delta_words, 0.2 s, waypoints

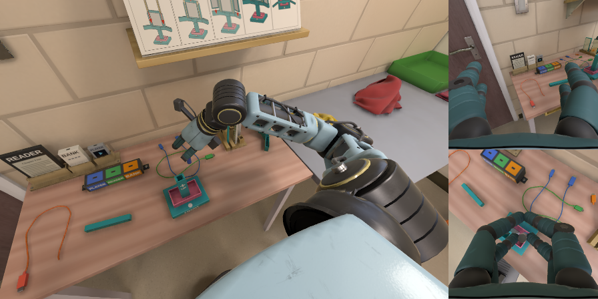R -113 393 338, -56 81 17, 45 12 88, 0, tips 19 -5 130, 19 8 130, -19 12 132, -19 -14 131. L -509 298 -124, -11 7 99, 98 16 10, 112, tips 19 66 131, 19 -66 131, -19 -66 131, -19 66 131. Base. Head -39 50. Camera 593, 0 76 65, 100 0 0

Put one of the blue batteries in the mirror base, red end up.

R left 23 down 5 near 33 tipnear 1 ccw 2 tipright 2t500503499i500497498m500494498r500506498 L right 0 tipaway 0 B500500500
